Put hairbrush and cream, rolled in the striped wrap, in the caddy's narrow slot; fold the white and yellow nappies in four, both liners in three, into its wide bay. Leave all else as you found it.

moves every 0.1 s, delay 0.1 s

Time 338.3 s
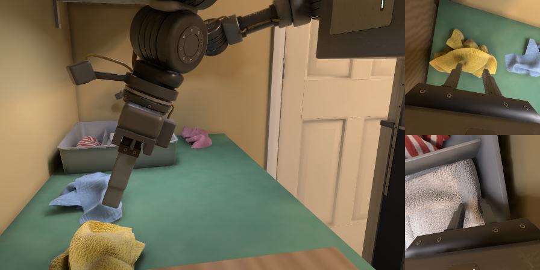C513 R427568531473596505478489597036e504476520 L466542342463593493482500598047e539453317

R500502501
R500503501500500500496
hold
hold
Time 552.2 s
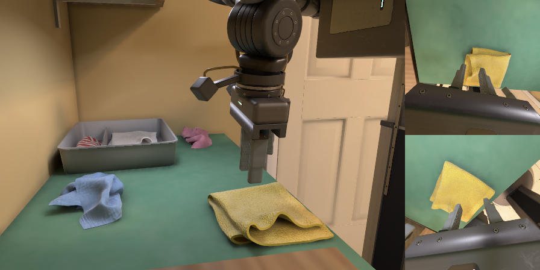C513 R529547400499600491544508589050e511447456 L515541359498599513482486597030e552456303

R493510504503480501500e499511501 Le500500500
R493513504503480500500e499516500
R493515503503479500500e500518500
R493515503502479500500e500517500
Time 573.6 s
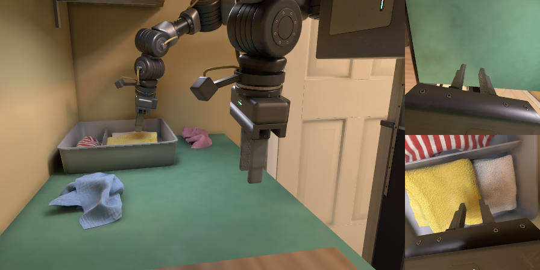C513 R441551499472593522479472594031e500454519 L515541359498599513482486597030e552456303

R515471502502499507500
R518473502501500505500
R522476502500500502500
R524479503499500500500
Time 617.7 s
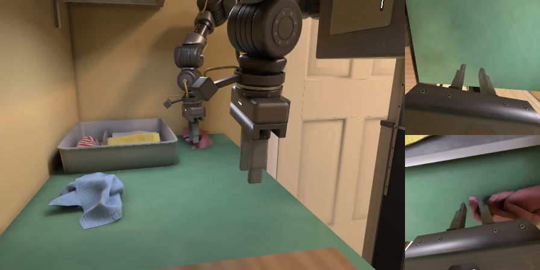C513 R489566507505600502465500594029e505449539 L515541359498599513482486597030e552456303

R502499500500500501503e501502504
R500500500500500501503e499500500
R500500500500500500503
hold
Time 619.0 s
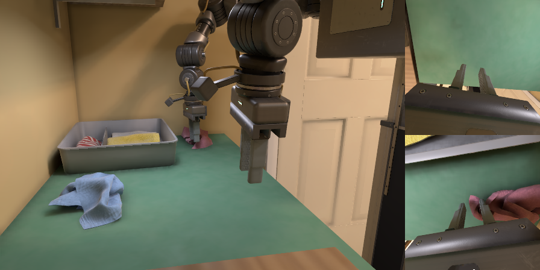C513 R489566507503600501465500594032e507450542 L515541359498599513482486597030e552456303

R500511500500494500500e501512501
R500512500500494500500e501513500
R500511500500494500500e501513500
R500509500500495500500e501510500
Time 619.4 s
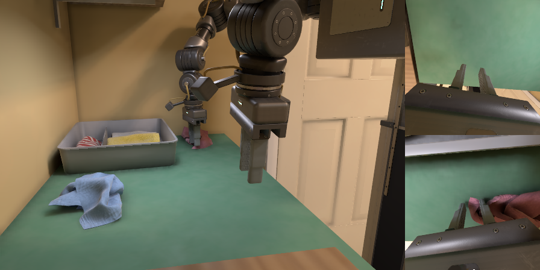C513 R489570507503600501457500590032e507456542 L515541359498599513482486597030e552456303

R501507500500496500500e501510501
R500504500e501506501
Re501503501
R500500500
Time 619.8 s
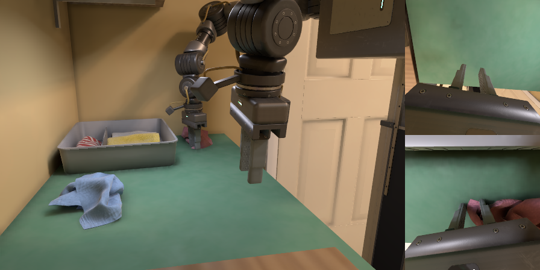C513 R489573507503600501453500588032e507458543 L515541359498599513482486597030e552456303

hold
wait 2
R500501500
R500502500
R500503500
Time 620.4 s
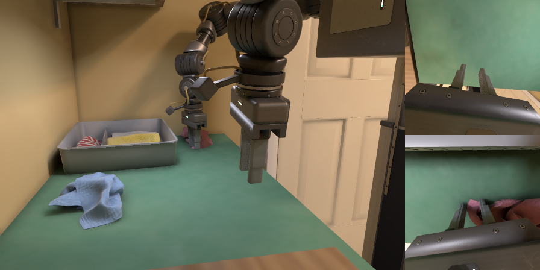C513 R489573507503600501453500589032e507458543 L515541359498599513482486597030e552456303

R500503500500500500494
hold
hold
hold
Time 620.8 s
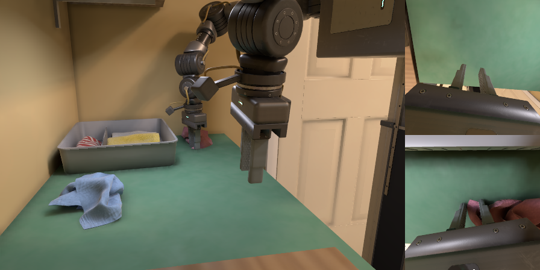C513 R489573507503600502454500589027e507458542 L515541359498599513482486597030e552456303

R501503499500500500497
R501502499
R501502499499500500495
hold
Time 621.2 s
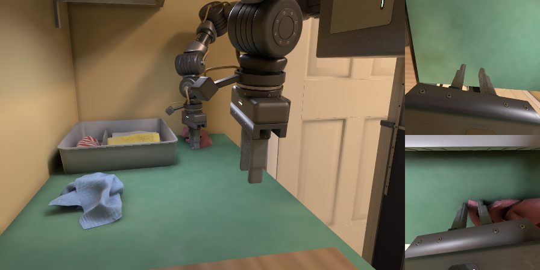C513 R489573507503600502454499589020e507458542 L515541359498599513482486597030e552456303

R501503499
hold
R501503499500500499493
hold
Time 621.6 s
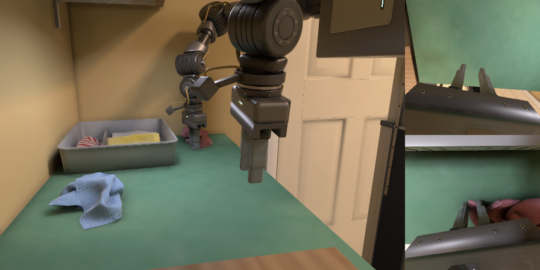C513 R489573507502600502454499589014e507458543 L515541359498599513482486597030e552456303

R501502499
hold
R501503499499500500495
hold
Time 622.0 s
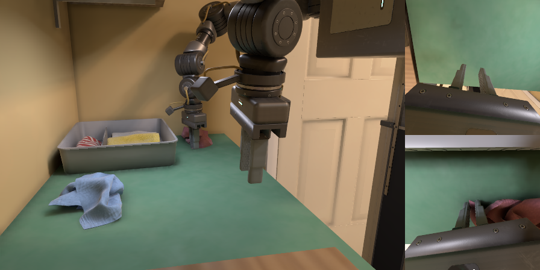C513 R489573507503600502454499589008e507458542 L515541359498599513482486597030e552456303

R501503499499500500497
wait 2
R501502499
hold
R501503499
hold
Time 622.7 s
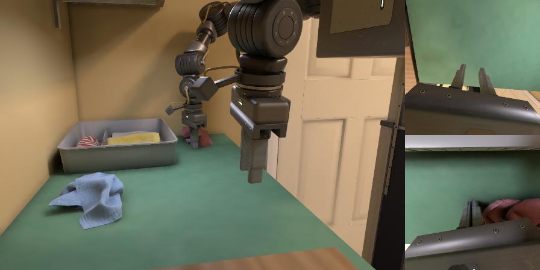C513 R489573507502600502454500589003e508458543 L515541359498599513482486597030e552456303

hold
R501502499
hold
R501503499
hold
hold
hold
R501502499
hold
R501503499
hold
hold
R501502499
hold
R501503499
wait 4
R501502499
hold
R501503499
hold
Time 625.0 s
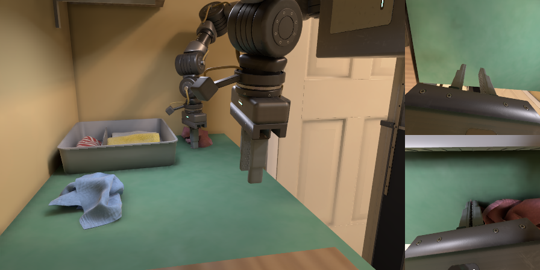C513 R489573507502600502454500589003e508458543 L515541359498599513482486597030e552456303

hold
R501502499
hold
R501503499
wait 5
R501502499
hold
hold
R501503499
hold
hold
hold
R501502499
hold
R501503499
hold
hold
hold
R501502499
hold
hold
R500500500
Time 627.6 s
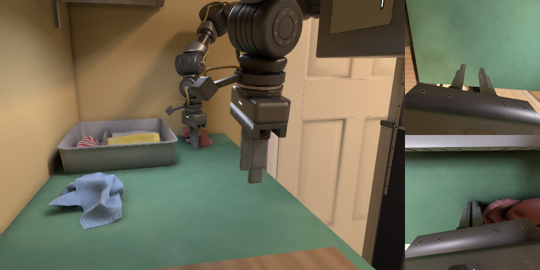C513 R489573507502600502454500589003e508458543 L515541359498599513482486597030e552456303

R501501499e502504503
R501500499e502506503
Re502506503
hold
hold
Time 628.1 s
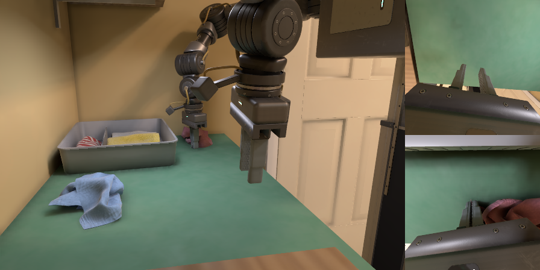C513 R489573507503600501454500589003e508460544 L515541359498599513482486597030e552456303

hold
R501495496503502500500e499503497 L501499502501497500500
R502489491505505501500e498505494 L502499505502494499500
R504481484506509502500 L504498509504489499500
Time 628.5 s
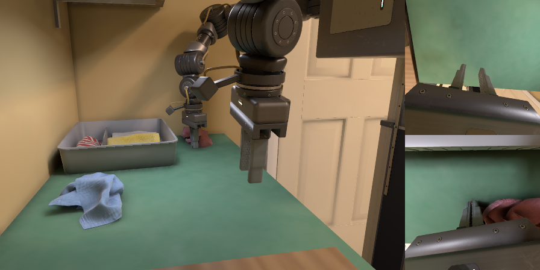C513 R489572507503600503455499589002e508460544 L515541359498599514481486597030e552456303

R505476480506512502500 L505498511505486499500
R506472478505513503500 L506497512505484498500
R507470477504513503500 L506497513505484498500
R507469478503513503500 L505497513505484498500
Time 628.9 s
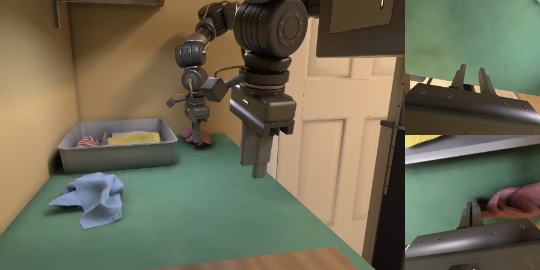C513 R491564499501600510468491594002e506458539 L517540363497598519465481592030e553457302

R507470478502512503500 L505497514505484498497
R507470479502512503500 L505497513505484498497
R507470478501513503500e492477481 L506497513505484498500
R506469478500513503500e494474483 L505497512505484498500
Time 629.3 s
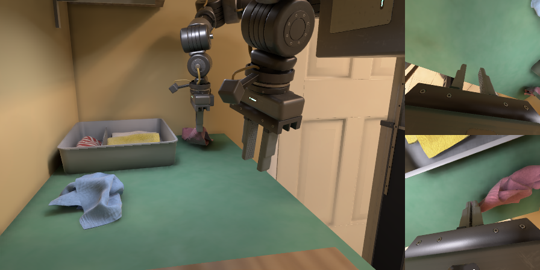C513 R494551490498599513486487598002e503450531 L519539369494597525443476579027e555459301

R507469478498513503500e496470483 L505497513506484498500
R507469479498512503500e497469486 L505498513506484498500
R507469480497512502500e499466485 L505497513505485498500
R506469479497512502500e500470486 L505497513505485498500
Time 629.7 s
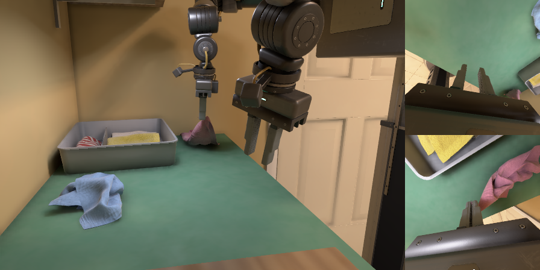C513 R496540483496599512502488599002e501441527 L521538373491595530429473565027e556461301

R506470479497512502500e501475489 L506499513506485497500
R506469479497512503500e502475487 L506499513507485496500
R506468479497513503500e504468484 L505499514508486495500
R507469479498513503500e505466482 L505500515508486494500
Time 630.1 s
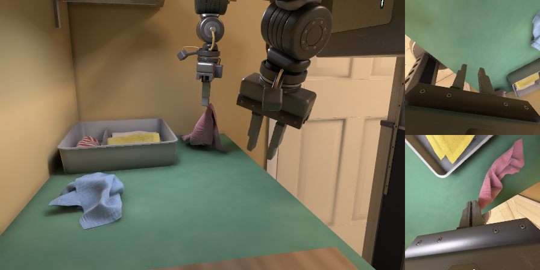C513 R499527474493599508520493598002e502427520 L523537379488593536415472544027e558463300

R507469479498512502500e506470483 L505500515508486494500
R506469479497512502500 L505500515508486494500
R506469479497512502500 L505500514508487495500
R506469479496513502500 L506500514507487495500
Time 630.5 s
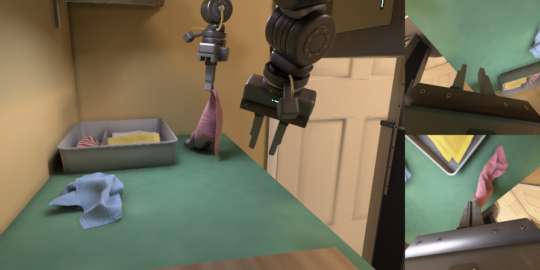C513 R501516466492599507535497594002e504418515 L525537384488590543407475527027e558466300

R506470478495513501500 L505500514507486495500
R506470477494514500500 L505500514508486494500
R505469477493514500500 L505499514508486494500
R505469477493514500500 L505499514508486494500
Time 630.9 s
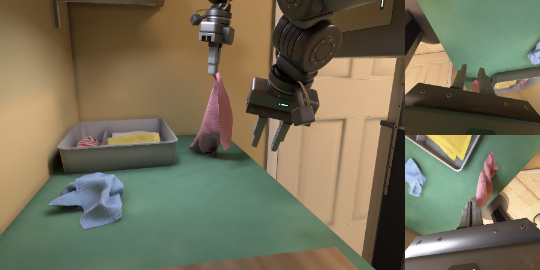C513 R503504458490600502551503586002e506411512 L527537389486586549402480507027e560469299

R505469477494514500500 L505500514508486495503
R506470477494514499500 L505500514508486495500
R506469477494513500500e509481494 L504500514508486495500
R506470477493513500500e510481494 L504500514508486494500
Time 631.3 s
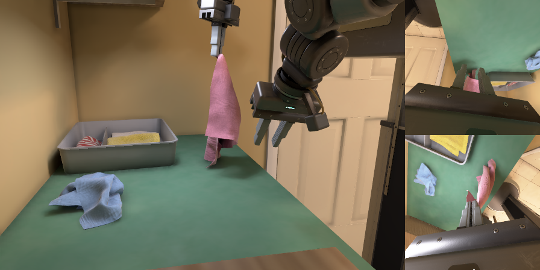C513 R506491448490599494568511573002e510403510 L529537395482581556402489484030e563474299

R505470478493513500500 L505500514508487494500
R504476482495511500500 L504499511506489495500
R503481486496509500500 L503499509505492497500e502504500
R502490492
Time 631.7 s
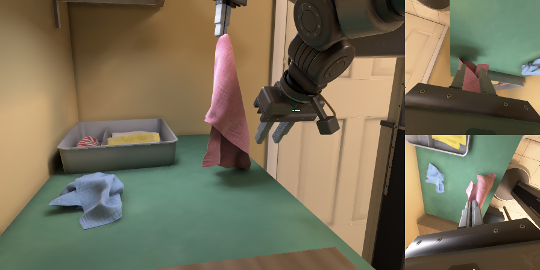C513 R507481441489599489578516561002e513398508 L530537400479578559405498469030e564477299

hold
L500500500500500500500
hold
hold
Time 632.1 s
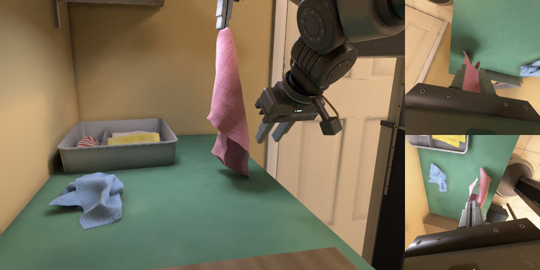C513 R508478438488599487580517557002e513397507 L530537401477576560406500465030e564478299

hold
hold
hold
hold
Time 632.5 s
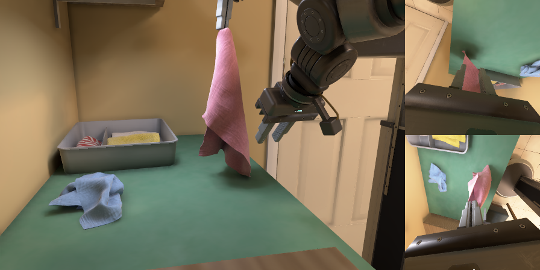C513 R508478439488599487580517557002e513397508 L530537401477576560406500465030e564478299

hold
hold
hold
hold
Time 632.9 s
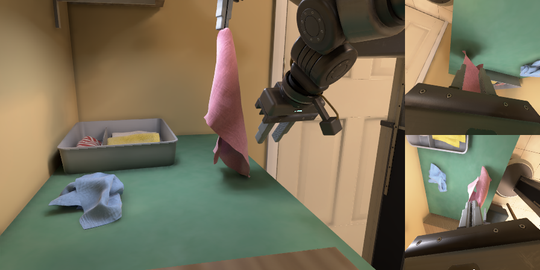C513 R508478439488599487580517558002e513397508 L530537401477576560406500465030e564478299

hold
hold
hold
hold
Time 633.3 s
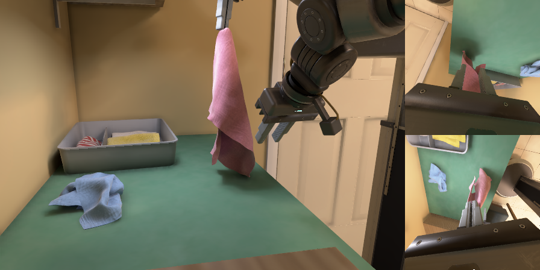C513 R508479439488599487580517558002e513397508 L530537401477576560406500465030e564478299

hold
hold
hold
hold
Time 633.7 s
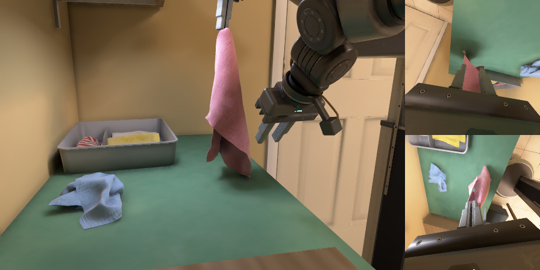C513 R508478439488599487580517558002e513397508 L530537401477576560406500465030e564478299

hold
hold
hold
hold
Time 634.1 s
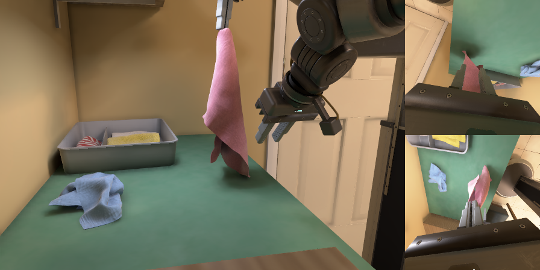C513 R508478439488599487580517558002e513397508 L530537401477576560406500465030e564478299

hold
hold
hold
hold
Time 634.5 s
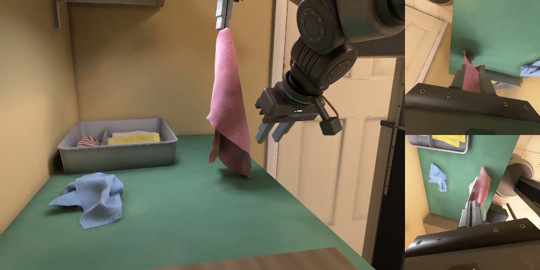C513 R508478439488599487580517558002e513397508 L530537401477576560406500465030e564478299

hold
hold
hold
hold
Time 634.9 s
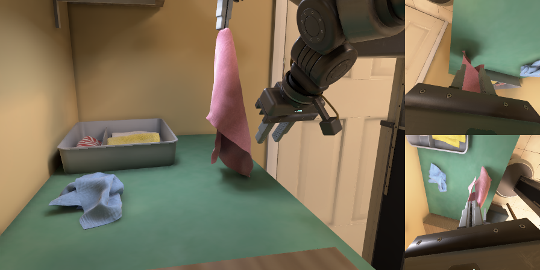C513 R508478439488599487580517558002e513397508 L530537401477576560406500465030e564478299

hold
hold
hold
hold
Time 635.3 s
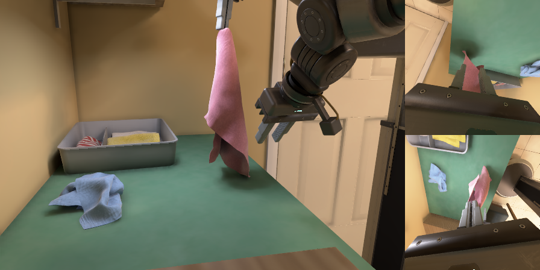C513 R508478439488599487580517558002e513397508 L530537401477576560406500465030e564478299

hold
hold
hold
hold
